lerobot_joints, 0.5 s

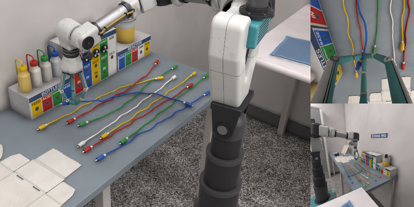R joints 83 20 -103 90 79 -74 -58, 612 -22 868, 5 -2 -100, -64 77 -5, 4, tips 0 -8 200, 8 5 200, -1 7 197. Torso joints 428. Base. Camera -275 1092 1795, 37 -75 -55, -89 -46 3
{"j1.pos": 82.7, "j2.pos": 20.3, "j3.pos": -103.4, "j4.pos": 89.5, "j5.pos": 79.0, "j6.pos": -74.1, "j7.pos": -57.7, "grip.pos": 2, "thumb_x.pos": 0.0, "thumb_y.pos": -8.3, "thumb_z.pos": 200.1, "index_x.pos": 8.3, "index_y.pos": 4.7, "index_z.pos": 200.3, "middle_x.pos": -0.7, "middle_y.pos": 7.1, "middle_z.pos": 196.9, "t1.pos": 428.1, "forward.pos": 0.0, "left.pos": 0.0, "turn_left.pos": 0.0}

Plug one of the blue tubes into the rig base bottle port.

{"j1.pos": 81.9, "j2.pos": 25.4, "j3.pos": -103.6, "j4.pos": 91.7, "j5.pos": 76.5, "j6.pos": -72.8, "j7.pos": -34.9, "grip.pos": 0, "thumb_x.pos": 0.0, "thumb_y.pos": 0.3, "thumb_z.pos": 197.0, "index_x.pos": -1.0, "index_y.pos": -0.8, "index_z.pos": 196.3, "middle_x.pos": -2.8, "middle_y.pos": 1.5, "middle_z.pos": 196.8, "t1.pos": 426.8, "forward.pos": 0.0, "left.pos": 0.1, "turn_left.pos": 0.0}
